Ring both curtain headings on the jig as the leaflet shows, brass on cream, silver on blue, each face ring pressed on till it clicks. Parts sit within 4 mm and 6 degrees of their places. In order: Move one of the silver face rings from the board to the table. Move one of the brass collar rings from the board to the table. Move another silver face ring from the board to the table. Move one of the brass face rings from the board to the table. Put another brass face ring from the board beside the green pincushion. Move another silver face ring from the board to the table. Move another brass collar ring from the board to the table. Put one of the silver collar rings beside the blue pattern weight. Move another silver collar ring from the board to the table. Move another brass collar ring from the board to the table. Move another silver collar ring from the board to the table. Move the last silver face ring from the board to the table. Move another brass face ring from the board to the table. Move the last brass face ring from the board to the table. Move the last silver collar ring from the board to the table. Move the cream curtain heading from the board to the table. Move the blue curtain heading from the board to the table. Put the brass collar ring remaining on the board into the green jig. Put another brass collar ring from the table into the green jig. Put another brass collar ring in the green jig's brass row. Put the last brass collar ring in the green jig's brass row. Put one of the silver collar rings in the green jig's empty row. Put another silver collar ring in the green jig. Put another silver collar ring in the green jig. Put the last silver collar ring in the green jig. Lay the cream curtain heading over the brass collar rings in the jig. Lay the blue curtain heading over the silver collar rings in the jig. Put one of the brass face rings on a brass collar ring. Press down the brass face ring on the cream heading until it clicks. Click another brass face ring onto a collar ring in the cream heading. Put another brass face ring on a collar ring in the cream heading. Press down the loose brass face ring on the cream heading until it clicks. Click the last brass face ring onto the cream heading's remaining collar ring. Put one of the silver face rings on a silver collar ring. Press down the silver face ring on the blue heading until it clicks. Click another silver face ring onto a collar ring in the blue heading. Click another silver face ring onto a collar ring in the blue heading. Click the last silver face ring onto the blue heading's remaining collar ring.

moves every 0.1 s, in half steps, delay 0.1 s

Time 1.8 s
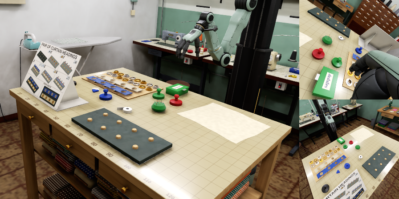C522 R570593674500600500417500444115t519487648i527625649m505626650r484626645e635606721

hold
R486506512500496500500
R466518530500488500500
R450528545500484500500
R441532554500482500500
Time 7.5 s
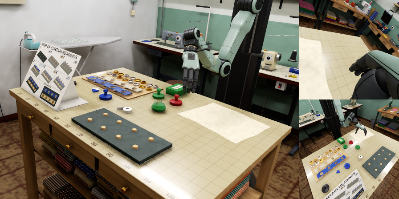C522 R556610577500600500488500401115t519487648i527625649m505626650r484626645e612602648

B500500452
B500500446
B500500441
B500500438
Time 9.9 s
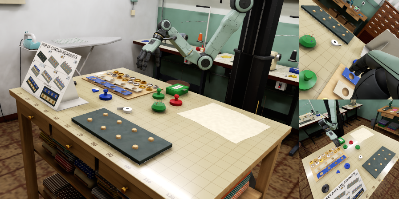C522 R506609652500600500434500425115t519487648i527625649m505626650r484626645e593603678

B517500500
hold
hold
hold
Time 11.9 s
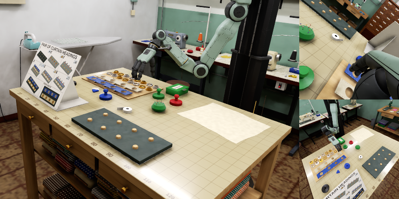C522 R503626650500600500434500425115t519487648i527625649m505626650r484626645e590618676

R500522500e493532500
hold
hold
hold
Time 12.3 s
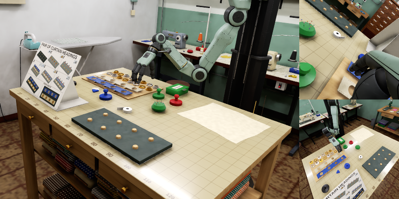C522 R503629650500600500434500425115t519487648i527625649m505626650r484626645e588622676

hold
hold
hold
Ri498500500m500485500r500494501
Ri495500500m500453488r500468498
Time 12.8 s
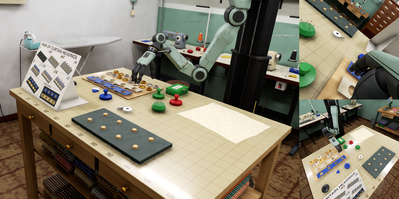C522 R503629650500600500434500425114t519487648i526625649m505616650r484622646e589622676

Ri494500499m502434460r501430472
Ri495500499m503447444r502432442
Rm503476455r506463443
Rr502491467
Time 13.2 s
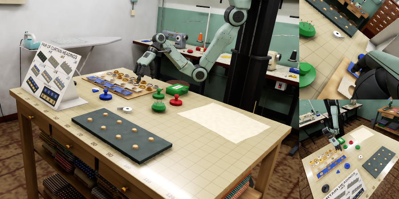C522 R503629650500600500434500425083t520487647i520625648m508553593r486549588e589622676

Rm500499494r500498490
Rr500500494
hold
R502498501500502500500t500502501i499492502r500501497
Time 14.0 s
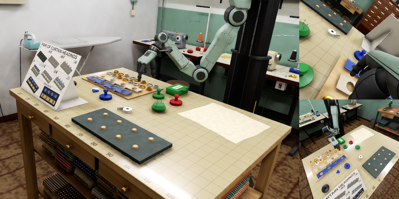C522 R504627654500600500423500436068t520494648i520609650m508552590r487548580e592623677

R511500533500536500500i500490495
R511500533500538500500t500504499i501490490
R511500533502536501500t500503498i502490485
R510500530502536501500t500506500i501496492
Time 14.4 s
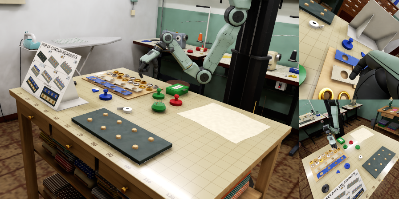C522 R507627662500600499408499460052t520503649i521594639m508552590r487548580e598626677

R511504533501536498500t500508499i501496492
R511512535501536498500t500509495
R513528539500536500500t500511487
R515540543502536501500t502511482
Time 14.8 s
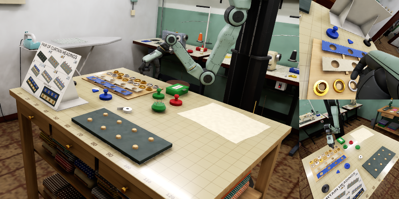C522 R510631671500600499400500492035t520517640i522590632m508552590r487548580e605628677

R514546542503530500500t501513494i501494498m500500498r500500499
R511544533503524500500t499497504i500500499m500500499r500499500
R507528517500514500500t500499498r500500501
Rm500500501r500500501
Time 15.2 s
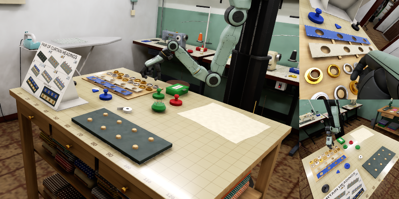C522 R512639677500600499400500507031t521520638i522589630m508552589r487548580e613629677

hold
Rt501501496
R500500500t500501498
R499504502
R497510500
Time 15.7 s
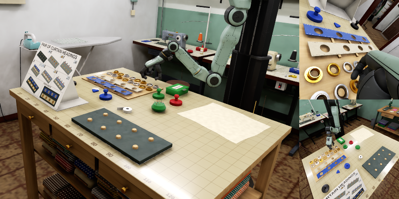C522 R512639677500600500400500506030t522522630i522590631m508552590r487548580e614630677

R497512500
R500512500
R500510500
R497510500502500501500
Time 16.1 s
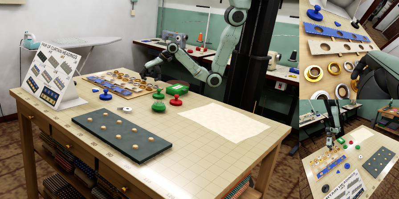C522 R511641677500600500400500506030t522522630i522590631m508552590r487548580e615630677

R497512500
R500512500
R500510500
R500510500
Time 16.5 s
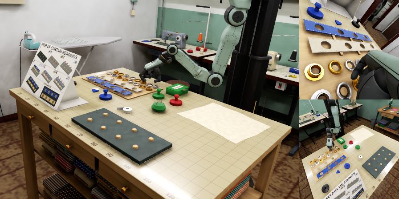C522 R511644677500600500400500506030t522522630i522590631m508552590r487548580e616630677

R500512500
R500512500
R499510502
R500510500
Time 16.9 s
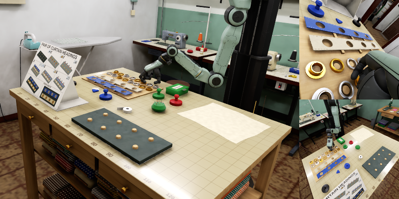C522 R511646677500600500400500506030t522522630i522590631m508552590r487548580e617630677

R500510500
R500510500
R500510500
R500512500
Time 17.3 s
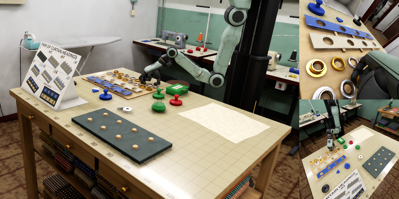C522 R511649677500600500400500506030t522522630i522590631m508552590r487548580e618630677

R500512500
R500500500i500501501
hold
hold
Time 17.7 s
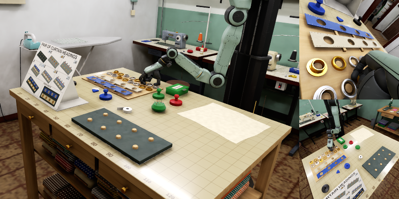C522 R511649677499600500400499506030t521523630i522590631m508552590r487548580e618630677

hold
hold
hold
Rt501502499i500497500
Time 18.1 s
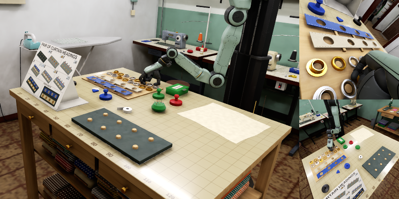C522 R511649677499600500400499506029t521523630i522590631m508552590r487548580e618630677

Rt501504499i501495500
hold
Rt500504500i500496500
Rt500504500i500495500
Rt500502500i500495500
Rt500500499i500498499m500500499r500500499
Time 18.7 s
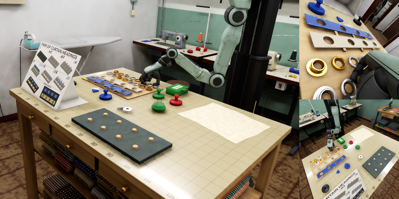C522 R511649677499600500400499506022t522527629i522585631m508552590r487548580e618630677

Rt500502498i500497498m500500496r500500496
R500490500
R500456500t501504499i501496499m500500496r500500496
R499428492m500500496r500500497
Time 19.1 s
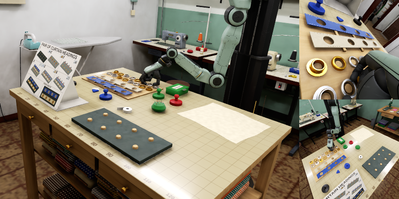C522 R511645677500600500400500506022t522528628i523584630m508552586r487548576e616630677

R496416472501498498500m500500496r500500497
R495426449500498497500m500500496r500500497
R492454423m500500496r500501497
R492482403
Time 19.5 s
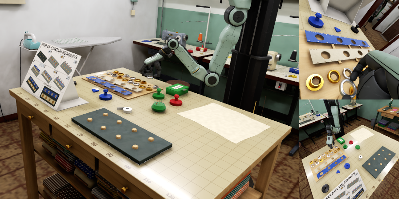C522 R510631669500600500400500506021t523528629i523584630m508553581r487548573e606628674

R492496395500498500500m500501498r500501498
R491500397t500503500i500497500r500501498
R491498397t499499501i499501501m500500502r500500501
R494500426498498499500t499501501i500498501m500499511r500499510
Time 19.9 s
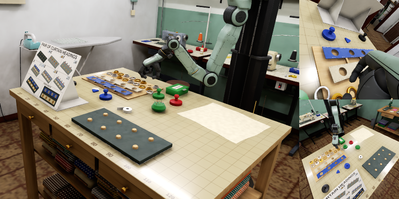C522 R508630643500600501400500505016t523531628i523579630m508553579r487550570e602626666

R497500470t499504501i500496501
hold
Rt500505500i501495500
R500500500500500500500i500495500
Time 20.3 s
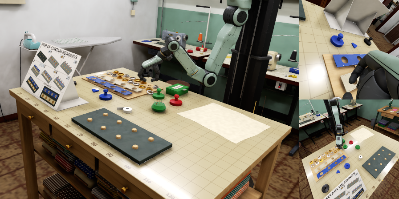C522 R507630639501600500400501504009t522535629i524575631m508552589r487549580e601626665

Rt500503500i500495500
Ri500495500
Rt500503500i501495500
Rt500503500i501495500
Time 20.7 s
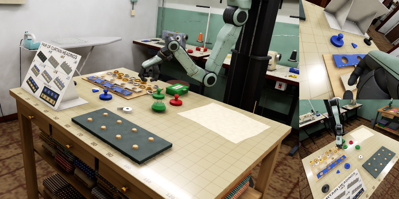C522 R507630639501600501400501504004t522538629i524570631m508552589r487549580e600626665

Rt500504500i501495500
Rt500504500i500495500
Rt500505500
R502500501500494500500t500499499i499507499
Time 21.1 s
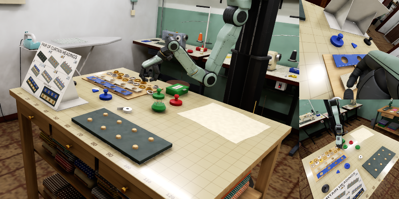C522 R507630639501600501400501504000t522543629i525564631m508552589r487549580e600626665

R503502502500482500500t500494499i499512499
R505502504500472500500t500490500i498514500
R505504504500468500500t500489500i498512500
R504504505499466502500t500489500i498511500
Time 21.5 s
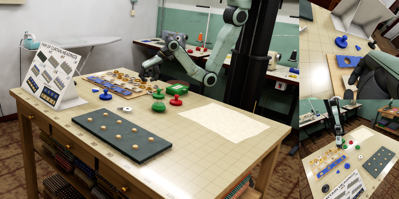C522 R508630640501600501401501489009t522536629i523576631m508552589r487549580e601626667

R504504505499464502500t500489500i499511500
R505504504498464499500t500491501i499509500
R505504504498464499500i499505501
R504502505500464500500
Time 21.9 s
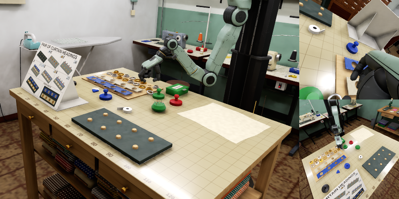C522 R509631640500600500409500458029t522523629i522590631m508552589r487549580e601626670

R505504506500464500500
R507514507497468500500
R509530509497476500500
R510534507498484499500
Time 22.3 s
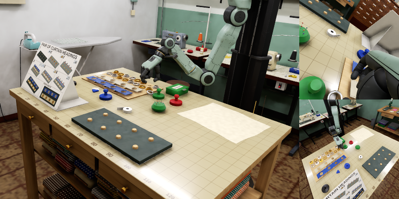C522 R510635642499600500422499438030t522522629i522590631m508552589r487549580e602627673

R506520505
hold
hold
R501506498507500507500
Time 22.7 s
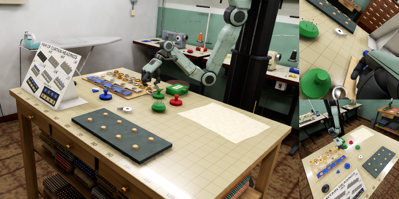C522 R511637643500600499424500435030t522522629i522590631m508552589r487549580e603627673

R504512495513500512500
R505516494515500513500
R504516495514500515500
R504518495514500515500
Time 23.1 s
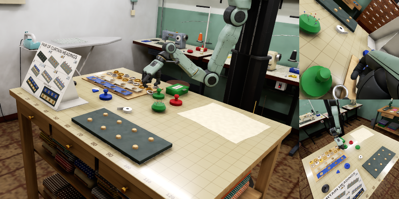C522 R512640642491599509424499435030t522522629i522590631m508552589r487549580e609629672

R504518495514500515500
R501524498511500513500
R499530502509500509500
R496532505
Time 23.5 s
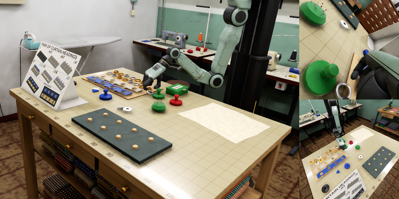C522 R511645642482597518424498435030t522522629i522590631m508552589r487549580e616630673

R496528505500500503500
R496514502
R500504500
hold
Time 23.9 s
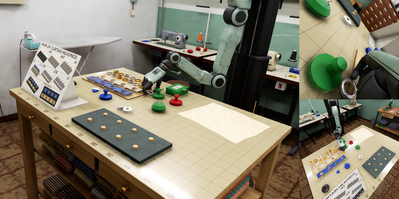C522 R511649643480596519424497435030t522522629i522590631m508552589r487549580e618630673

hold
Rt500501499i500499499
Rt500505499i501496499
hold
Ri501495500
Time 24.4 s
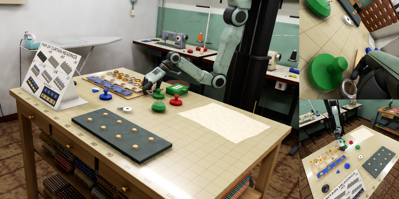C522 R511650643480596519424497435025t522526629i522587630m508552589r487549580e618630673

Rt500503500i500496500
Rt500499500i499500500
Rt500501499i500499499m500500498r500500498
Rt500502499i500498499m500500496r500500496
Rt500504499i500496499
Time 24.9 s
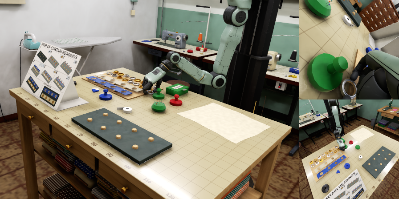C522 R511650643480596519424497435023t522527628i522585630m508552588r487549579e618630673

Rm500500496r500500496
Rm500500496r500500497
Rm500500496r500500497
Rm500500496r500500497
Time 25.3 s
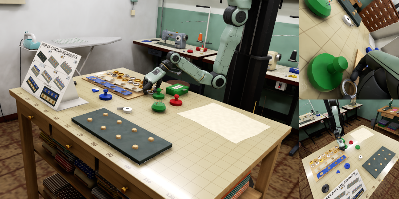C522 R511650643480596519424497435022t522527628i522585630m508552583r487549574e618630673

R500498500m500500496r500501497
R499488502
R497474500498500499500m500501498r500501498
R497460500493500493500
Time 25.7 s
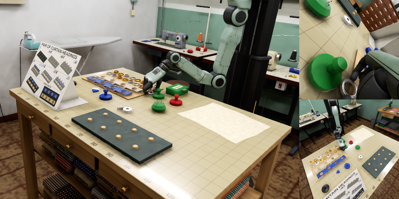C522 R511647643480596518424497435022t522528628i522585630m508553578r487550571e617630673

R499450502488500486500
R496448502484500481500
R495450504481500479500
R496458505482500480500
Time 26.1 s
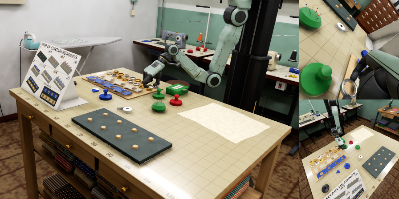C522 R510636643492599507424498435022t522528628i522585630m508553578r487550570e605628672

R498468503487500483500
R499482502
R500494500497500498500
hold
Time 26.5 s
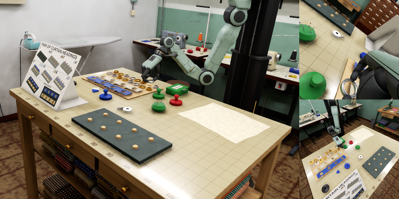C522 R511631643500600500424500435022t522528628i522585630m508553578r487550570e599626673

hold
R495494469501498498500
R491488437501494498500
R489490413500490500500
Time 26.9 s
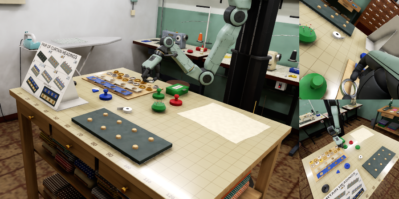C522 R510630636500600500425501434022t522528628i522585630m508553578r487550570e596625671

R489496403500490500500
R490498399500490500500
R490500399499490502500
R490500399499490502500
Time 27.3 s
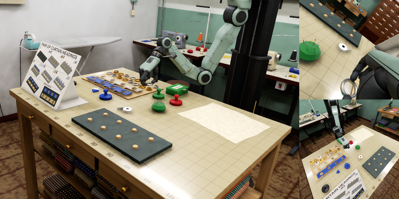C522 R507630617501600501430501429022t522528628i522585630m508553578r487550570e590621662

R488500397499490502500
R488500397497490500500
R490500399497490500500
R488500400499490502500
